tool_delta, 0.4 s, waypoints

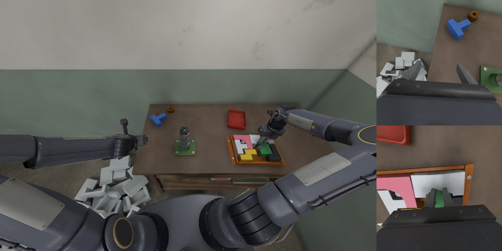R 429 647 420, 0 100 1, 100 0 2, 17. L -259 583 387, -7 77 64, 99 0 12, 90. Camera 700, 0 77 63, 100 0 0

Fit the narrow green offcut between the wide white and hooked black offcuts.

R499500503500500500514
